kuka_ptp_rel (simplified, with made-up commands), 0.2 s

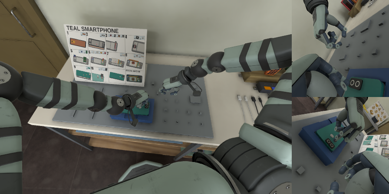R joints 140 51 10 117 7 -19 -97, 430 -237 91, 0 1 -100, 40 92 1, 10, tips 15 23 91, 15 55 92, 6 37 62, -8 34 55. L joints 113 3 40 112 -6 26 -60, 426 -118 74, 14 -25 -96, -44 85 -28, 0, tips 18 -37 67, 14 -40 105, 5 -37 62, -8 -34 56. Torso joints 760. Base. Head -18 57. Camera 121 -23 630, 51 -16 -84, -31 -95 0

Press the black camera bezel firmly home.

R: GRIP(9.8)
L: PTP_REL {A1 0.29, A2 0.44, A3 -0.22, A4 -0.33, A5 -0.19, A6 -0.86, A7 -0.13}
L: SET_index({index_x -0.2, index_y 1.1, index_z 0.3})
